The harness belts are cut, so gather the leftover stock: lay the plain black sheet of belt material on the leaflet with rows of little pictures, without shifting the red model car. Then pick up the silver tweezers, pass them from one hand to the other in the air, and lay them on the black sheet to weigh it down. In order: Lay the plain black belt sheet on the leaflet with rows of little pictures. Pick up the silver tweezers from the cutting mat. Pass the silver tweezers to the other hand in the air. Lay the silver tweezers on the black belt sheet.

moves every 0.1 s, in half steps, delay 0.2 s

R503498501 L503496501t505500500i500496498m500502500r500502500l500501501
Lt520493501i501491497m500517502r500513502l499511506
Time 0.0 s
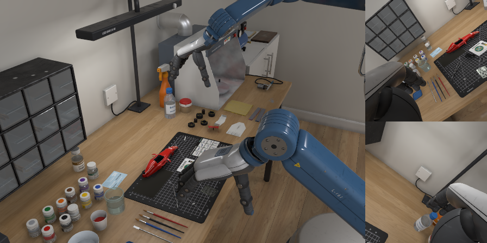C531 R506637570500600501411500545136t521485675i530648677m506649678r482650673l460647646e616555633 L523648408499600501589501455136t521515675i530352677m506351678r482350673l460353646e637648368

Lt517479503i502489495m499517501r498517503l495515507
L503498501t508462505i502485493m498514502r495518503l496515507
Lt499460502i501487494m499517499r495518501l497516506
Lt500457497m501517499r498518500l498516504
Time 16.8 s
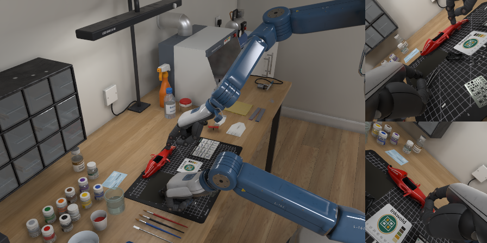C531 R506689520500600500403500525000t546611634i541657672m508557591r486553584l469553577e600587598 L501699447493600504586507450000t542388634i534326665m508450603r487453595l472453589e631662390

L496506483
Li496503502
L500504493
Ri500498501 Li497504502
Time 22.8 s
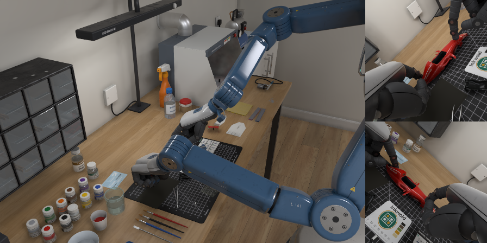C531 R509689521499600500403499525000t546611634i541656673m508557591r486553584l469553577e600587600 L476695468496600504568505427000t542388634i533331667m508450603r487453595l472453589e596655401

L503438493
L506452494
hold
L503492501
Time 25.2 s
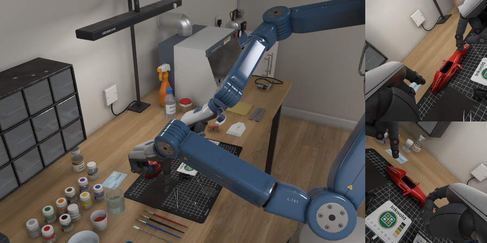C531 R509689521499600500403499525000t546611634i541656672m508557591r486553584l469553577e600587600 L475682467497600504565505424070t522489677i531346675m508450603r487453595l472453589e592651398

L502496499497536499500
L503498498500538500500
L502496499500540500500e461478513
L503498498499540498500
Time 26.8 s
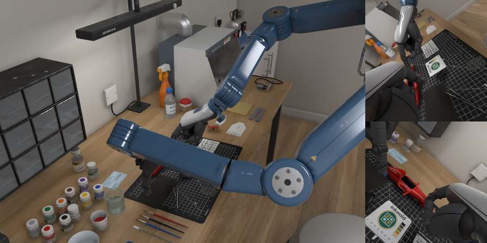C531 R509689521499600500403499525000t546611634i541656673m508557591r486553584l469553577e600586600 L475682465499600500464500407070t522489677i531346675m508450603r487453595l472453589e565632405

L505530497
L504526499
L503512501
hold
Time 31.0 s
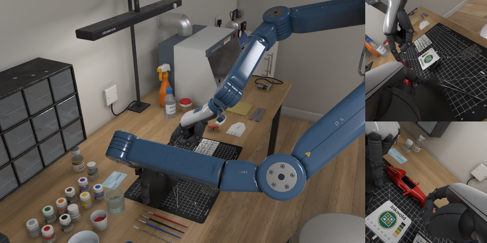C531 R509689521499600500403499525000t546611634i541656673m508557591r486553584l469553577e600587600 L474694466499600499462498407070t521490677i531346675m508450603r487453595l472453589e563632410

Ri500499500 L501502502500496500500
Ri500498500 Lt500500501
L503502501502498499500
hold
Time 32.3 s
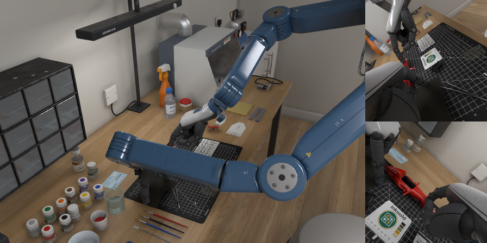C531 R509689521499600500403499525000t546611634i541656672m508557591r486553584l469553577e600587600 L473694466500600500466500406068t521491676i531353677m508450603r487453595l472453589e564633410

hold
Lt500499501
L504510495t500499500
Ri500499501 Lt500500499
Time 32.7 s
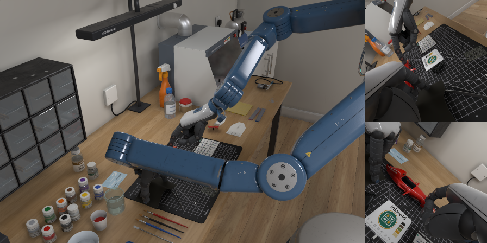C531 R509689521500600500403499525000t546611634i541656672m508557591r486553584l469553577e600587600 L473693467500600501466501406059t521489677i535367681m508450603r487453595l472453589e563633410

Lt500500498
hold
Lt500501500
Lt500500501
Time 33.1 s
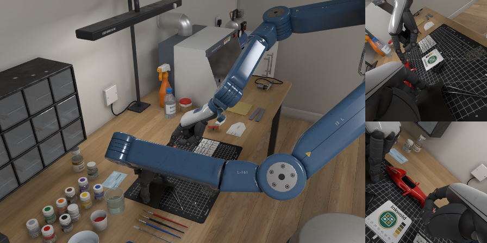C531 R509689521499600500403499525000t546611634i540656673m508557591r486553584l469553577e600587600 L473693467501600502466502406058t521489676i535369682m508450603r487453595l472453589e563633410

Ri501499500 L504508495497500502500
L503504493502500499500
L505504492504500499500
L504504495i500502501
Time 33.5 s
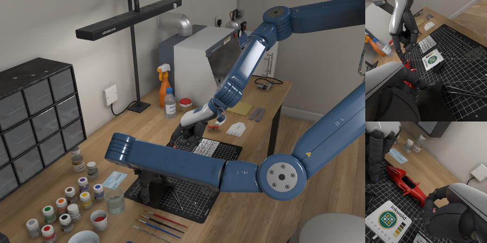C531 R509689521499600500403499525000t546611634i540656673m508557591r486553584l469553577e600587600 L473693467501600502466502406059t521490676i535369682m508450603r487453595l472453589e564633410

Lt501502501
Lt502503501
Lt503505501
Lt503507500i497494498
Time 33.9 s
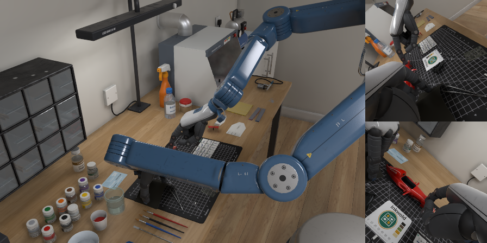C531 R509689521499600500403499525000t546611634i541656672m508557591r486553584l469553577e600587600 L473693466501600504466504406054t521488677i535375682m508450603r487453595l472453589e564633409

Lt503505500i496511501
Lt503503499i497517501
Lt502503499i498518501
Lt502501499i499515500
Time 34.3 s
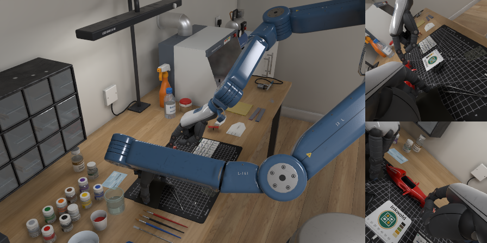C531 R509689521499600500403499525000t546611634i541656672m508557591r486553584l469553577e600587600 L473693466500600503466503406053t522489677i532378683m508450603r487453595l472453589e564633409

Lt500500499i498518499
Lt499500500i498518499
Ri501500500 Lt499499500i499518498
Li499516498
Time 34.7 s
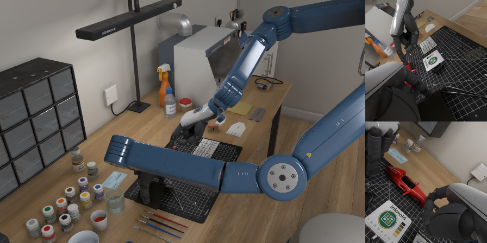C531 R509689521499600500403499525000t546611634i541656672m508557591r486553584l469553577e600587600 L473693466501600505466505406049t522491676i530391683m508450603r487453595l472453589e564633410

Lt499497501i500511498
Ri500499500 Lt498496502
Lt498495502i500507499
Li500504500
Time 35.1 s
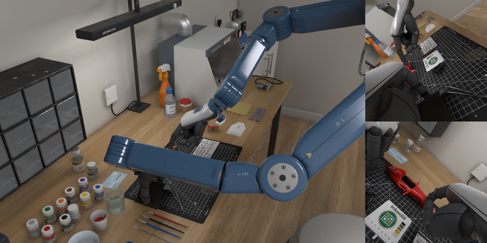C531 R509689521500600500403500525000t546611634i541656672m508557591r486553584l469553577e600587600 L473693466501600505466505406041t522490676i530405681m508450603r487453595l472453589e564633410

Lt497499500
Lt497501499i500505499
Ri500499501 Lt497504498i500507498
L504506499502502499500t497507498i500508498
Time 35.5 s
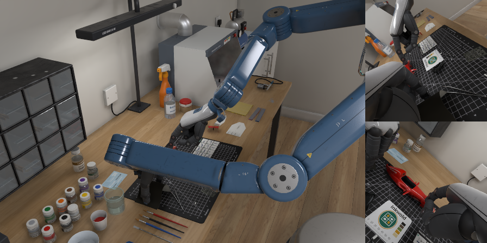C531 R509689521500600500403500525000t546611634i541656672m508557591r486553584l469553577e600587600 L473693466501600503466503406037t521488678i530408681m508450603r487453595l472453589e564633409

L503502498t497506498i500508498
L502498496t501500500
L503492498t502496501i500506499
R503494501i500499500 L504484499i500503499
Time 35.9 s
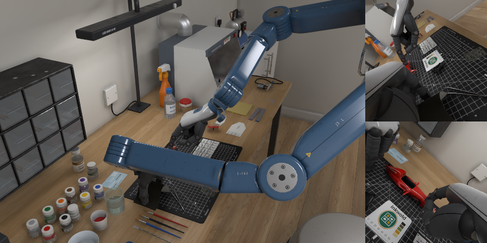C531 R509689521499600500403499525000t546611634i541656673m508557591r486553584l469553577e600587600 L473693466502600504466505406041t518494675i530415680m508450603r487453595l472453589e564633410

R504474502 L504476502
R504454502 L503470501t501498500
R508440505i500501500 L504464499
R518444510 L506458498
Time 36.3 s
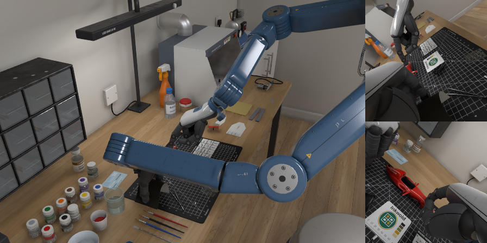C531 R509688521500600500403500525000t546611634i541655673m508557591r486553584l469553577e600586601 L473691466502600504466505406035t520491677i530419678m508450603r487453595l472453589e564632409

R533452521500504500500 L509454499
R550460532500506500500 L511454502
R570468545499506498500e528488558 L514460510
R584470555501508497500 L518466520
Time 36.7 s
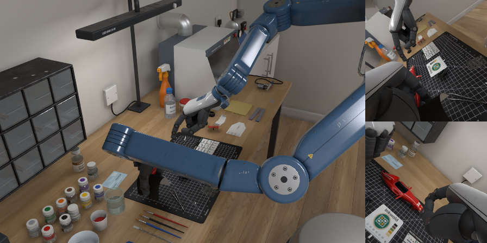C531 R513676523499600500404499527000t546611634i541656673m508557591r486553584l469553577e601579606 L474682466501600504466504406034t521489676i530419678m508450603r487453595l472453589e564631407

R591472560501510497500 L526474533
R590472558501508497500 L536482548
R590472558501508497500 L544488564
R591472560499510496500 L551490574
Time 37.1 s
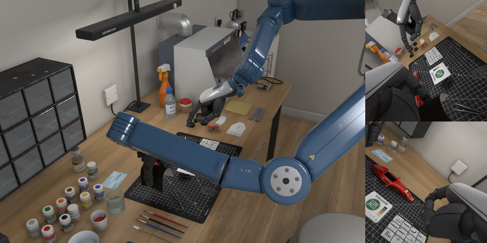C531 R527671533498600500405498531000t546611634i541656673m508557591r486553584l469553577e608575620 L477677469501600504466504406034t521489676i530419678m508450603r487453595l472453589e564632406

R593472559501510494500 L554490579
R591472560502508496500 L555490581
R589472557502508496500 L556494583
R584474553501508497500 L558496582
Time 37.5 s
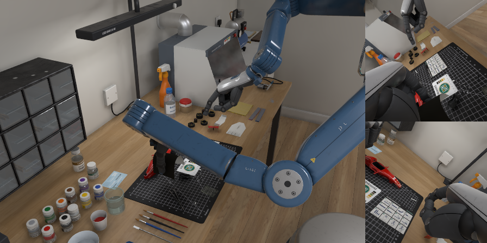C531 R547664546498600499408499538000t546611634i541656673m508557591r486553584l469553577e618571634 L488674485501600504466504406034t521489676i530419678m508450603r487453595l472453589e568637409

R575478546501508494500 L557500580
R562482541501506494500 L557504580
R546486530502504496500 L558508579
R533490521501504497500 L558510579
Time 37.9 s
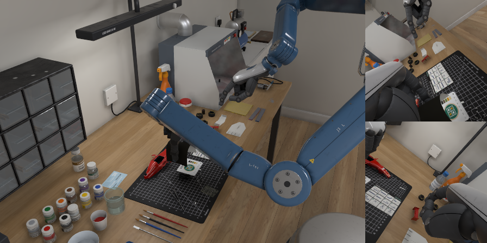C531 R563659556499600499410499543000t546611634i541656673m508557591r486553584l469553577e629568645 L499675502501600503466504406034t521489676i530419678m508450603r487453595l472453589e571642414

R519494511 L558510579e518528546
L557510577501502502500
L555508574
L550508566
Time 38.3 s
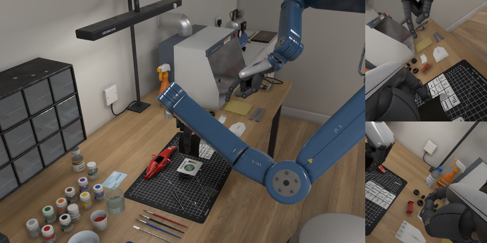C531 R568658560499600499411500545000t546611634i541656673m508557591r486553584l469553577e634566649 L510677518502600504466504406034t521489676i530419678m508450603r487453595l472453589e574647421

L543506555
L537504545
L527502535
L521502525
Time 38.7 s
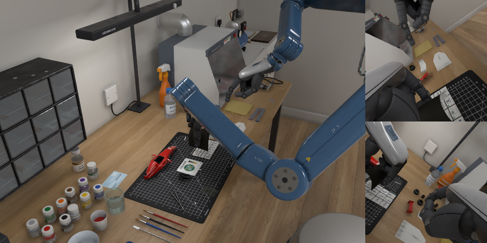C531 R568658560500600500411500545000t546611634i541656673m508557591r486553584l469553577e634566649 L519679531501600503465503406034t521489676i530419678m508450603r487453595l472453589e577651428

L511500514
hold
L502498499
hold
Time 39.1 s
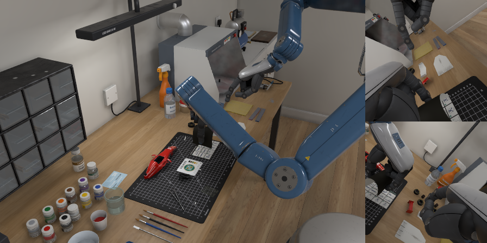C531 R568658560500600500411500545000t546611634i541656673m508557591r486553584l469553577e634566649 L522680536501600503465504406034t521489676i530419678m508450603r487453595l472453589e578652431

hold
hold
L503508501
L503520501
L503532501
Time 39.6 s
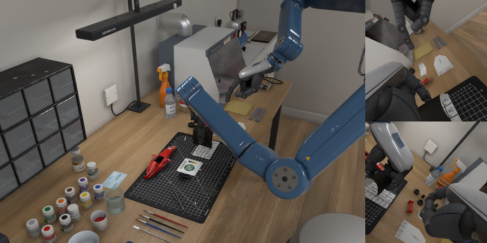C531 R568658560500600500411500545000t546611634i541656673m508557591r486553584l469553577e634566649 L522680536501600504465504406034t521489676i530419678m508450603r487453595l472453589e578652431

L502536499498500501500
L503538501
L503534501
L503526501
